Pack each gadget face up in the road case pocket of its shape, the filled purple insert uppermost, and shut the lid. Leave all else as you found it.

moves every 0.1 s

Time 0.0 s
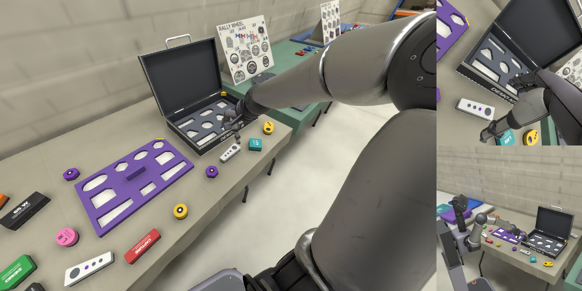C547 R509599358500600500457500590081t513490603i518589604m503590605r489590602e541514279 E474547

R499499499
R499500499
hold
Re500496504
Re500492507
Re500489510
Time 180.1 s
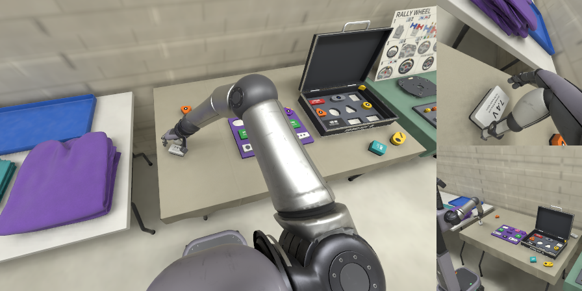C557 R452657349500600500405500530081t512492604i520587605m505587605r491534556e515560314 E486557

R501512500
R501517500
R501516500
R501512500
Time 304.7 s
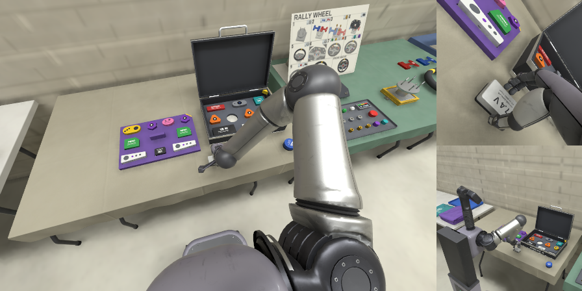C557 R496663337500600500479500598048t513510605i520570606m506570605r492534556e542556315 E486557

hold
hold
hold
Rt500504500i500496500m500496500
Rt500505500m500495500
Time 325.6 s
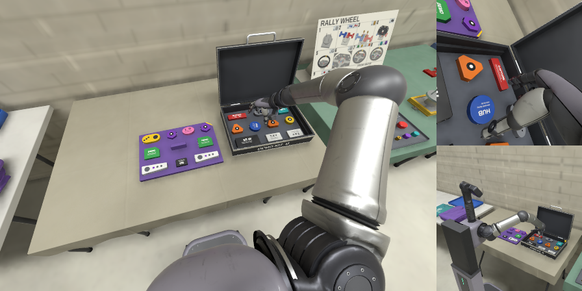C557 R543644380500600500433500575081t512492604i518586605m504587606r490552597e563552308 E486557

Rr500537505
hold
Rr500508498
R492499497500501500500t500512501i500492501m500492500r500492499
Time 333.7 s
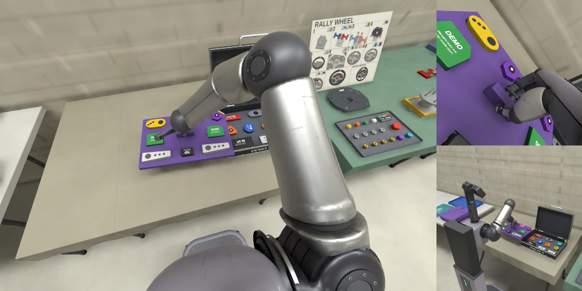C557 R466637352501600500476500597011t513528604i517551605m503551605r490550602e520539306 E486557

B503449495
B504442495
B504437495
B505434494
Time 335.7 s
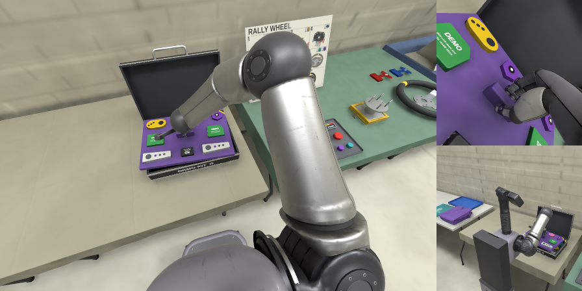C557 R465637351501600500476500597011t513528604i517551605m503551605r490550602e519539306 E486557

R501497501501499500500
R503497505503497500500
R505498510505495500500
R506499513507493500500
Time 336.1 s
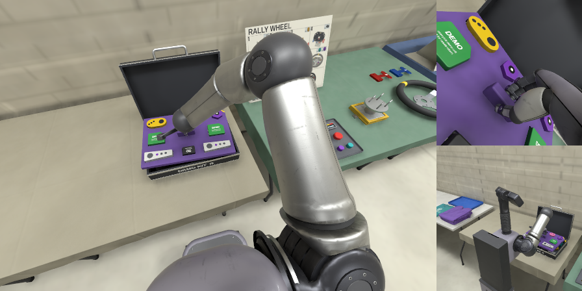C557 R466637353501600502473498596011t513528604i517551605m503551605r490550602e520539306 E486557

R506504512507494500500
R505510510505495500500
R503513505503497500500
R501512502
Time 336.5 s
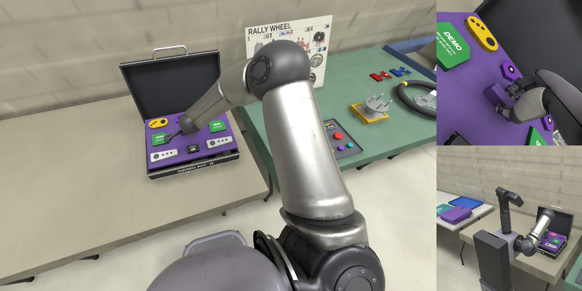C557 R468641357500600508467492594011t513528604i517551605m503551605r490550602e521543308 E486557

R497508499t498520492
R494504497500500501500
R495504496498500502500
R498506496497500503500
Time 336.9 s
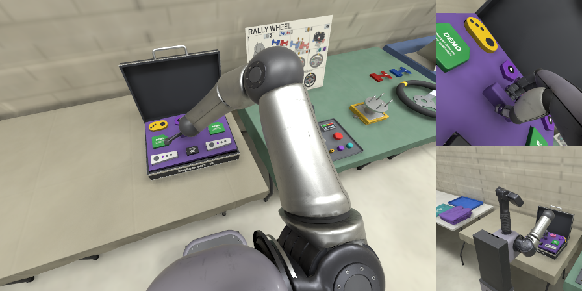C557 R466644357499600507467493594011t513528604i517551605m503551605r490550602e520546310 E486557

R502505494497500502500
R503503491497500501500
R503504492496500500500
R501505496495500499500
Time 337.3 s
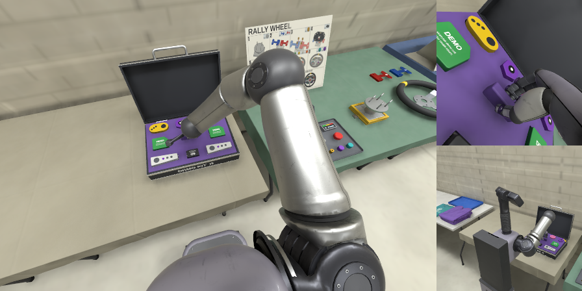C557 R467646355498600504467495594011t513528604i517551605m503551605r490550602e521547310 E486557

hold
hold
hold
hold
hold
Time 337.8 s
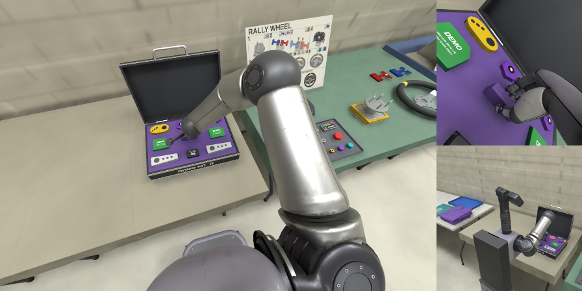C557 R467648355498600501467499594011t513528604i517552605m503551606r490550602e520547310 E486557

R501500498
R500501499499500500500
R500503500
R500502500
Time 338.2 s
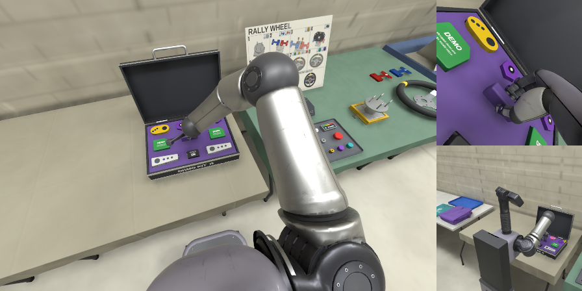C557 R467649356498600500467500594011t513528604i517552605m503551606r490550602e520548311 E486557

R500501500499500500500
hold
R500498499
hold
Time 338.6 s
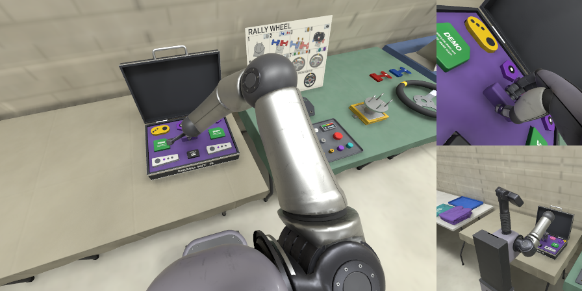C557 R467649356498600499467500594011t512528604i517551605m503551605r490550602e520549311 E486557

hold
R500500499t498515495i500491497m500496498r500497499
Rt499505498i500497499m500498499r500499500
Rt500499500i500501500m500501500r500501500
Rt500498500i500502500m500502500r500503500
Rt500497500i500504500m500504500r500504500
Rt500497500i500504500m500505500r500505500
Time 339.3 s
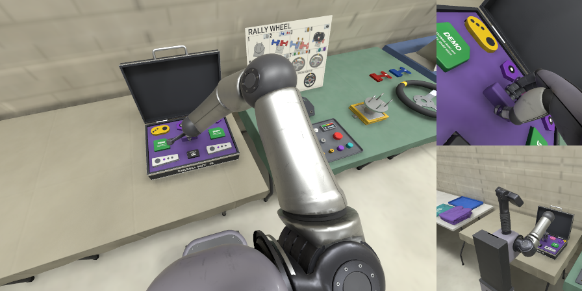C557 R467650356498600499467500595015t513525605i517553606m503552605r490552602e519549311 E486557

Rt500495500i500505500m500506500r500507500
hold
hold
Rr500501500
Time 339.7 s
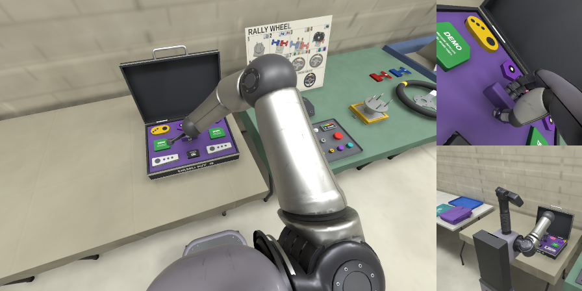C557 R467650356498600499467500594026t513520604i517559605m503559605r490559602e519549311 E486557

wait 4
R500497499
R500487499
R500473500
R498454503503500500500
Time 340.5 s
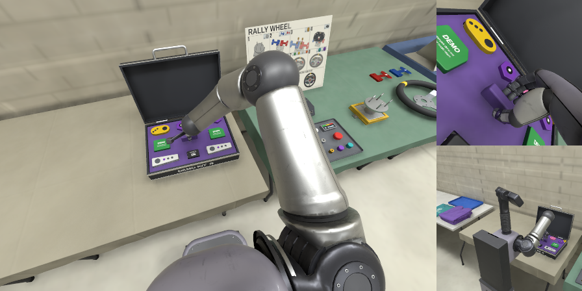C557 R467647356498600499467500595026t513520604i517559606m503559605r490559602e520547310 E486557

R496439508507500502500
R494431515513501504500e512464481
R493428522518502505500e515470483
R491428527521503506500
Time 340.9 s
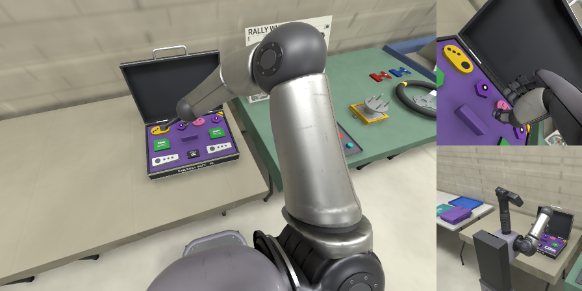C557 R466626361495599511468488594026t513520604i517559606m503559605r490559602e522535304 E486557

R490428529523503507500
R489428530524503507500
R490428530524503507500
R490429531524503507500
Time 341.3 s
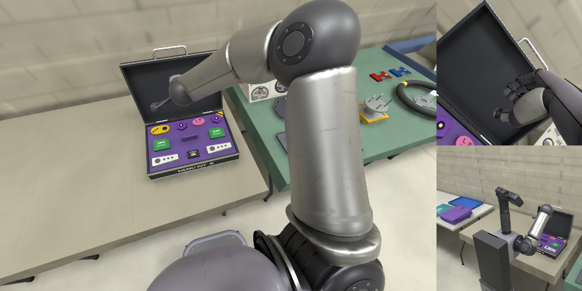C557 R462603372489593536473462589026t513520604i517559606m503559605r490559602e525529300 E486557

R489431533524503507500
R487437539523502506500e496504503
R485446548521502506500
R483467558515502504500
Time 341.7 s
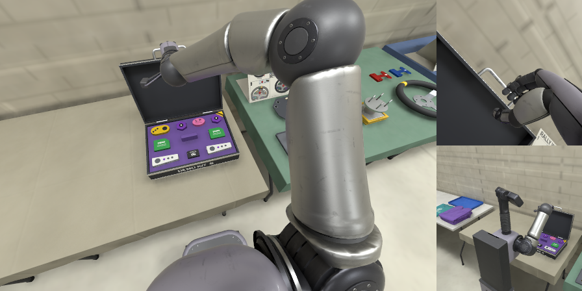C557 R458581386484579559479439576026t513520604i517559606m503559605r490559602e524529300 E486557

R482489564
R484508557
R487519545
R491522530
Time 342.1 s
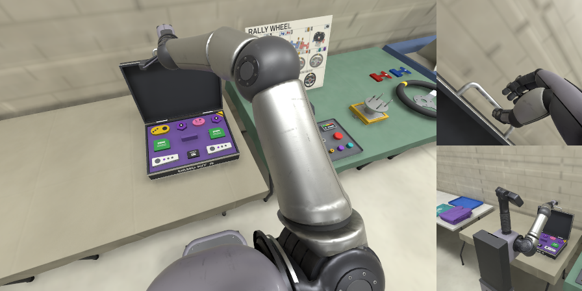C557 R454580405483575564481434573026t513520604i517559606m503559605r490559602e515542306 E486557

R494520520
R496513511
hold
hold
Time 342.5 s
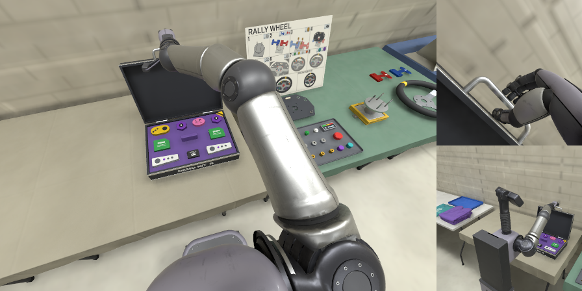C557 R452585410483575564481433572026t513520604i517559606m503559605r490559602e511550309 E486557

hold
hold
Rt500504500i500495500m500495500r500495500
Rt500505500i500494500
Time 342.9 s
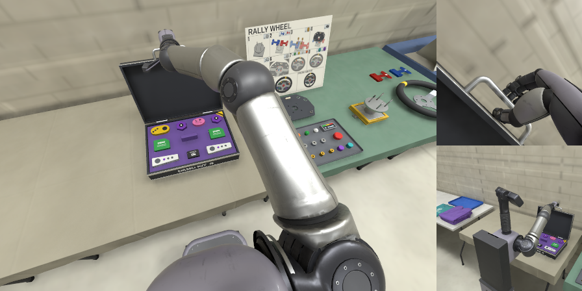C557 R452586410483575565481433572022t513522604i517557606m503557605r490557602e511551309 E486557

Rt500505500i500494500m500495500r500494500
Rt500504500i500494500m500494500r500494500
Rt500504500i500494500m500495500r500494500
Rt500504500i500494500m500494500r500494500
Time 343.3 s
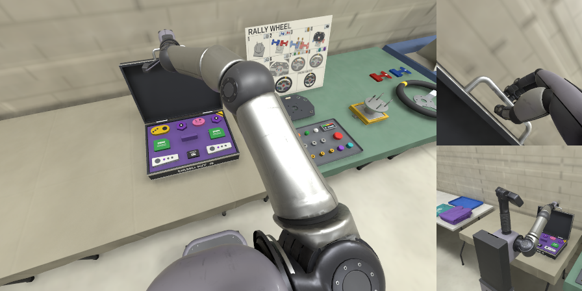C557 R452586410483575565481433572010t513527605i517549606m503550606r490550602e511551309 E486557

Rt500504500i500494500m500494500r500494500
Rt500505500i500494500m500494500r500494500
Rt500505500i500495500m500494500r500495499
Rt500505500i500498499r500499499
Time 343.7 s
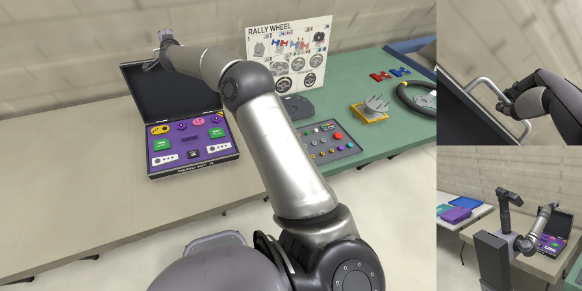C557 R452585410483574565481433572001t513531605i518546606m503543606r489545603e511551309 E486557

Rt500501499i500495498m500499499r500498499
Rt501513495i499489496m501497498r501497499
Rt503524488i499483492m501494496r501496498
Rt504532483i498480490m501492495r501495498
R500500497
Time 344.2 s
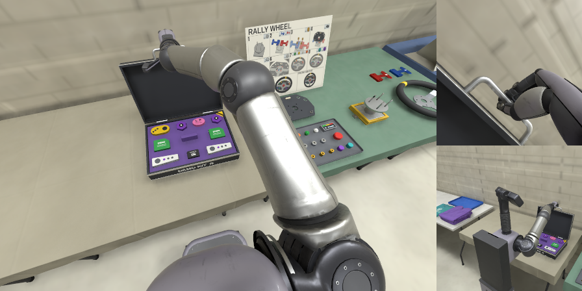C557 R452586410483575564481433572000t513534603i516542605m504540604r490543602e511551309 E486557

R502496490499500500500t504528485m500495497r500497499
R505492480497500499500
R508489467495500498500r500497499
R511488455493500497500
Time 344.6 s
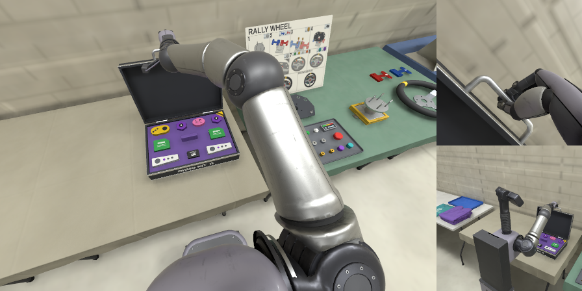C557 R453585405483576562481435574000t513535603i518542605m504540603r489543602e514545307 E486557

R514489444491500497500
R516491436490500497500e529452473
R518496431489500497500r501496498
R518501429490500497500
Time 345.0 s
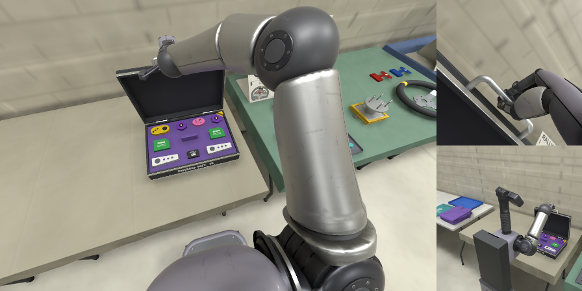C557 R457583390485582556480443579000t513535603i518542605m504539603r489542602e522529299 E486557

R518507429490500497500r501497499
R518511429491500497500
R517517431492500498500m500495497r500498499
R517522432493500498500
